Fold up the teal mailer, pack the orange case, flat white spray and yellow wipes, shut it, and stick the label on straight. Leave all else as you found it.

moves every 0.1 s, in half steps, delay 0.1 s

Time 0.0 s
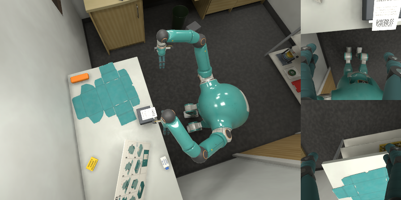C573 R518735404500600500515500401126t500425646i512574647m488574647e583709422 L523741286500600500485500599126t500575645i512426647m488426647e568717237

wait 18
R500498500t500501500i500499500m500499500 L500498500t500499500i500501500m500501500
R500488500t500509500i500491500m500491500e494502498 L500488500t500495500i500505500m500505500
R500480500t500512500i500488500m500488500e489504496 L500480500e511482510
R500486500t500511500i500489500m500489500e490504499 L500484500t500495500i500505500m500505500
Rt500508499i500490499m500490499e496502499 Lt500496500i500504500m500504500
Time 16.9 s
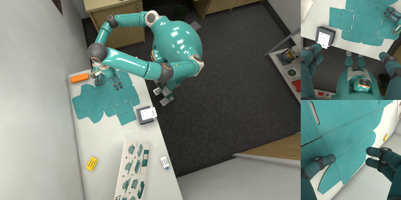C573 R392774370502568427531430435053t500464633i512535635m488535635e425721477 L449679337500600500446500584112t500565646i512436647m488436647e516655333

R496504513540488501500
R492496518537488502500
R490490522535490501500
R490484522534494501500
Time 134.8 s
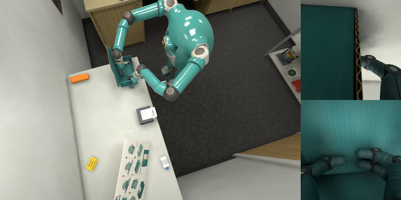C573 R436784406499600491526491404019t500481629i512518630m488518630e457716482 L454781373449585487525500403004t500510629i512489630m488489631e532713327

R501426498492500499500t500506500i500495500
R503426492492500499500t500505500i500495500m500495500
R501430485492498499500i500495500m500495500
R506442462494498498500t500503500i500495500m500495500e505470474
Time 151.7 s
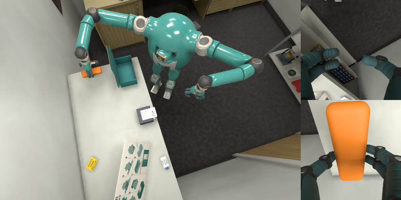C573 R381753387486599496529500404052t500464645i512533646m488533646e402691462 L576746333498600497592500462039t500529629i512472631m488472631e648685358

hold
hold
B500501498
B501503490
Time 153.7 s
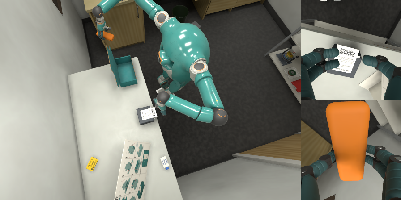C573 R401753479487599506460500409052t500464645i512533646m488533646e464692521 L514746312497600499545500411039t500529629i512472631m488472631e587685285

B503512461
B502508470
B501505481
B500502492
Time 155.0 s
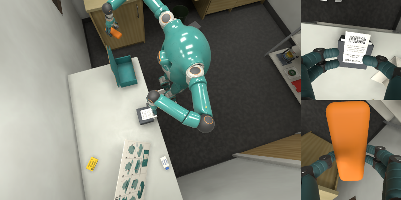C573 R419751481489599508441500419052t500464645i512533646m488533646e480691527 L503746313497600499534500406039t500529629i512472631m488472631e570685277

R557486420500520500500
R557484420500520500500
R555484419500520500500e463500464
R555486419501520498500e461496459
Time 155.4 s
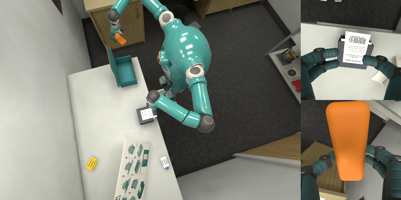C573 R433747461490599510428500431052t500464645i512533646m488533646e472691520 L503746313497600499534500406039t500529629i512472631m488472631e570685277

R557486420501520498500
R555484419500520500500
R553486419498520499500
R546492414498520499500
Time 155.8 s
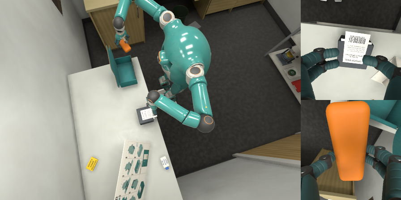C573 R446744443492599512418500442052t500464645i512533646m488533646e462691507 L503746313497600499534500406039t500529629i512472631m488472631e570685277

R536500411500522500500
R517510406500522500500
R500520405498522499500
R486530409498520499500e471514410
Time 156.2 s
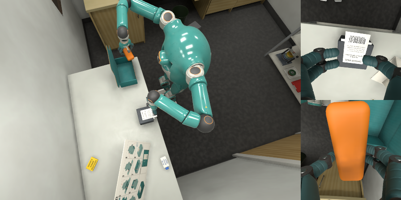C573 R452745423494599513410500456052t500464645i512533646m488533646e453694487 L503746313497600499534500406039t500529629i512472631m488472631e570685277

R475536411500520500500
R470536414499520502500
R472534419499518502500
R483520450
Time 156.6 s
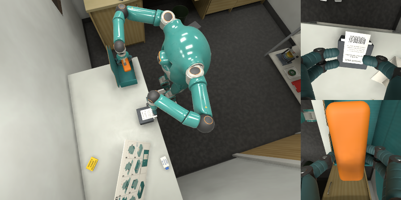C573 R447753404497599514404501471052t500464645i512533646m488533646e449698468 L503746313497600499534500406039t500529629i512472631m488472631e570685277

R494506485497502501500
hold
hold
hold
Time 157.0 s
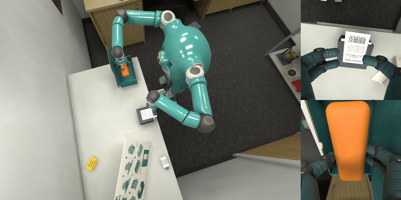C573 R445755400496599513404500474052t500464645i512533646m488533646e449699466 L503746313496600499534500406039t500529629i512472631m488472631e570685277

hold
R495500526500502500500
R492504550
R495526540
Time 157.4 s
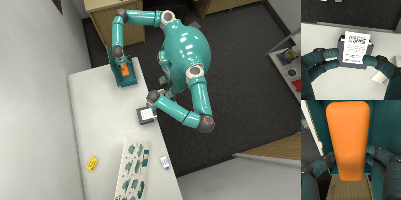C573 R444755403496599513403500474052t500464645i512533646m488533646e449699472 L503746313497600499534500406039t500529629i512472631m488472631e570685276

R498552518
R499566504
R501564498
R500560500e501524496
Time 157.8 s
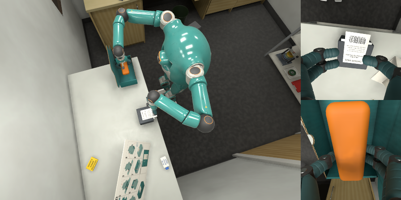C573 R444765407497599513403500474052t500464645i512533646m488533646e449704474 L503746313497600499534500406039t500529629i512472631m488472631e570685277

R502554501
R500538500
R500530500
R500520500
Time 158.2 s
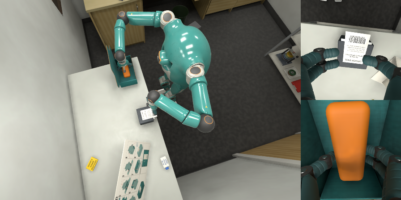C573 R444777407497599513403500474052t500464645i512533646m488533646e449710473 L503746313497600499534500406039t500529629i512472631m488472631e570685277

R500520500t500518496i500486498m500486498
R500512500t500506499i500495499m500495499
Rt500499500i500501500m500501500
Rt500498500i500502500m500502500
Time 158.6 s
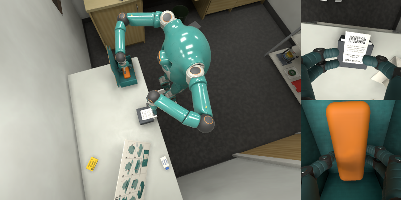C573 R444780407497599513403500474053t500464645i512534647m488534647e449712473 L503746313497600499534500406039t500529629i512472631m488472631e570685277

Rt500497500i500503500m500503500
Rt500496500i500504500m500504500
Rt500495500i500506500m500506500
Rt500497500
Ri500503500
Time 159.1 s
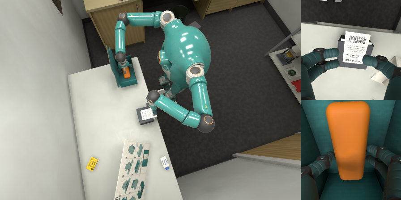C573 R444780407497599513403500474064t500458646i512540647m488539647e449712473 L503746313497600499534500406039t500529629i512472631m488472631e570685277

hold
hold
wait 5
R500474500 L506506477500488500500t500506503i500492505m500492505
R502446501 L512510453500476500500t500509507i500491507m500491507
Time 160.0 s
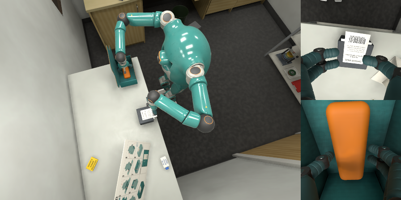C573 R444778407497599513403500474066t500457645i512541647m488541647e449711473 L503747311497600499538500407042t500530630i512471632m488471631e571685277

R506420500 L514512446500472500500t500508506
R509406503 L514514446500472500500
R511398506 L512514445500472500500
R512404508501498498500t500504500i500496500m500496500 L512512447498472499500
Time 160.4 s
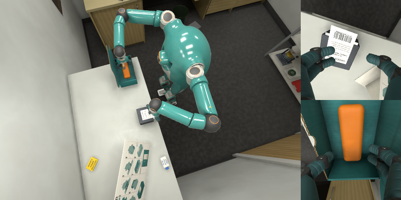C573 R446758408496599513403500474066t500457645i512541647m488541647e449701475 L506750299497600499557501418057t500538636i512463638m488463637e579685277

R516430516501488498500t500512500i500488500m500488500e506458515 L513512448498472499500
R517458525501476498500t500512500i500488500m500488500 L514512446499472502500
R518482529501468498500t500503500i500498500m500498500 L514512446499472502500
R516492529499466497500t500513497i500490498m500490498 L512510447498472499500
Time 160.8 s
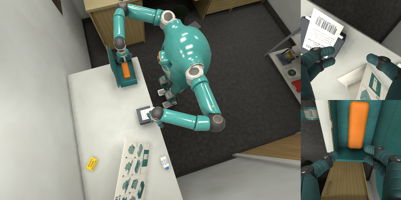C573 R449747413495599512409500459046t500468646i512531647m488531647e451695480 L509752287497600497573501432057t500538636i512463638m488463637e584685278

R517498531499464496500t500504499i500497499m500497499 L513514448498472499500
R518498534499464496500t500516496i500487497m500487497 L513514448500474500500
R518498534499464497500t500498501i500500501m500500501 L514512446500472500500
R518500535499464497500 L512512445500472500500
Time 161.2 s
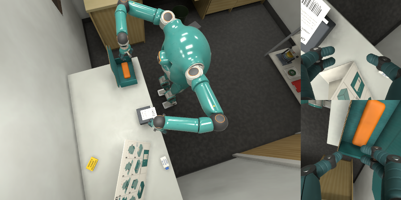C573 R453747420494599510423501436028t500478643i512523645m488524645e453695488 L512755275498600497586500449057t500538636i512463638m488463637e587685278

R514500534499464497500 L512512447498472499500
R511500535499464496500 L512512447497472501500
R509500535499462496500 L514512446499472502500
R507498534499464497500 L514514446500472500500
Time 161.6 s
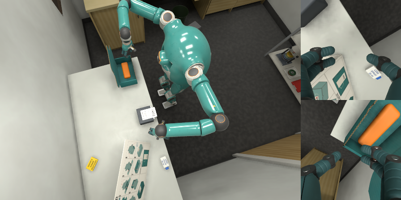C573 R456747428494600507445502417038t500472645i512527647m488527647e456695498 L515758263499600496595500469057t500538636i512463638m488463637e588685279

R505498535499464497500 L512514447498472499500
R502500537499464497500 L512512447498472499500
R498500537501464498500 L513512448500472500500
R496498537501464498500 L513512448500472500500
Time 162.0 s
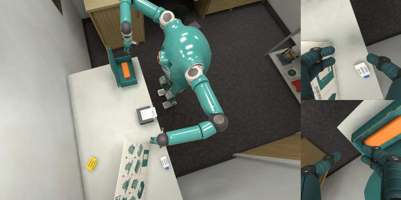C573 R456747436493600504470502405038t500472645i512527647m488527647e461694507 L518761251500600496600500490057t500538636i512463638m488463637e587686278

R494500536499464496500 L513514448498474499500
R492500537499464496500e532490542 L512514445497474501500
R490500537499464497500e533486539 L512512445497472501500
R490498537499464497500 L513512448500472500500
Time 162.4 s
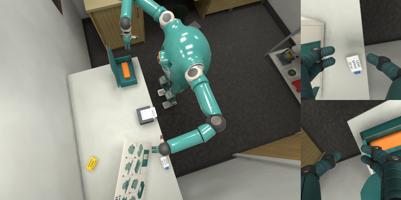C573 R455746444494600502497501400038t500472645i512527647m488527647e468692516 L521764239501600495599500511057t500538636i512463638m488463637e584688277

R489500539499464497500 L513512448500472500500
R487498538499464497500 L512512445498472499500
R487498538499464497500 L512514447498472499500
R488500534499466497500 L512512451498474499500e477510494
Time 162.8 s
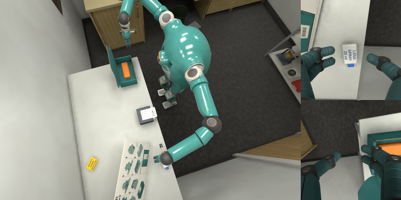C573 R453746451496600500522500402038t500472645i512527647m488527647e474691522 L523766229502600496595500530057t500538636i512463638m488463637e581691276

R493500521501478498500 L508506471500486500500e486502497
L501500490499496502500
hold
hold
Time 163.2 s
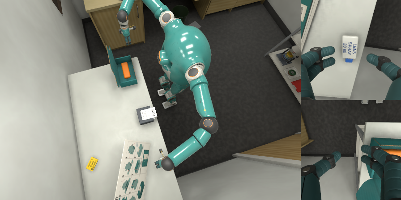C573 R451746455497600499534500406038t500472645i512527647m488527647e478690525 L524768224502600496592500539057t500538636i512463638m488463637e577692275

hold
hold
L502498501
hold
hold
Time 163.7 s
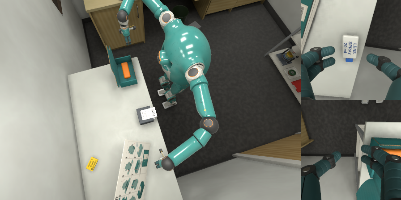C573 R451746455497600499534500406038t500472645i512527647m488527647e478690525 L525767224502600495592500539057t500538636i512463638m488463637e578692275

hold
L504524489500498500500
L507548479
L509554480501498498500
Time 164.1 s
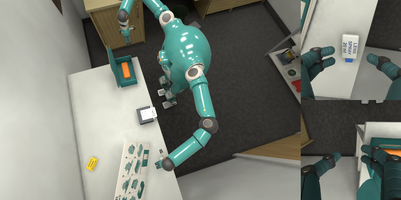C573 R451746455497600499534500406038t500472645i512527647m488527647e478690525 L525773222502600496592500539057t500538636i512463638m488463637e576694275

L505550485
L503544492
L501538498
L500528500
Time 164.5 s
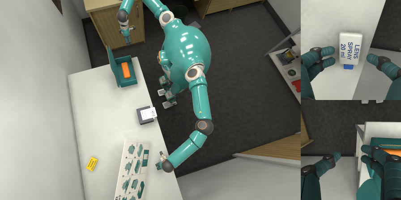C573 R451746455497600499534500406038t500472645i512527647m488527647e478690525 L526782220502600496592499540057t500538636i512463638m488463637e573699274

L500520500
L500516500
L500514500
L500508500
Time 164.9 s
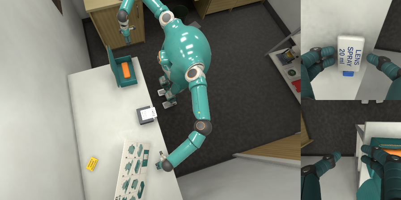C573 R451746455497600499534500406038t500472645i512527647m488527647e478690525 L526786220502600496592500540057t500538636i512464637m488463637e572701274

Li500499500
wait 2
L500504500t500499499i500501500
L500506500t500495499i500503499m500504499
L500508500t500491498i500506499m500507499
L502510501t500490498i500508499m500508498
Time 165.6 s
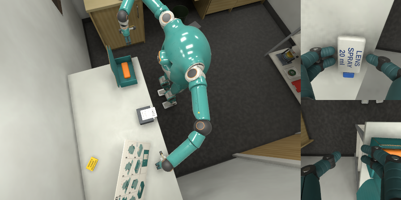C573 R451746455497600499534500406038t500472645i512527647m488527647e478690525 L526787220502600496592500540051t500534634i512465636m488466637e572701274

L502510501t500493498i500507499
L502510501
Lm500503498
Lt500497498i500503499m500503498
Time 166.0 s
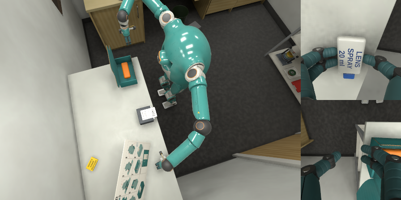C573 R451746455497600499534500406038t500472645i512527647m488527647e478690525 L526787219501600495592501540042t500529633i512469634m488470635e572701274

L504508501m500504498
Lt500492494i500508495m500508494
Lm500508494
Lt500493495
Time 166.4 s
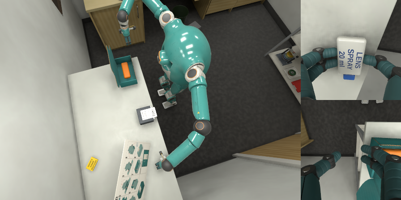C573 R451746455497600499534500406038t500472645i512527647m488527647e478690525 L526788220502600496592500540040t500528630i512471631m488471632e572702273

Li500506498m500506497
hold
Li500505499
hold
L500492500
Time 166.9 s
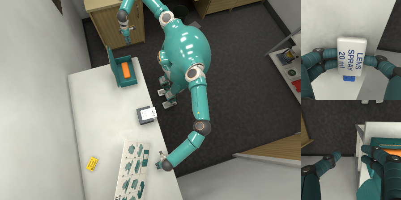C573 R451746455497600499534500406038t500472645i512527647m488527647e478690525 L526788220502600496592500540040t500528629i512471631m488471631e572702273

L500480500
L500464500
L500452500
L500438500
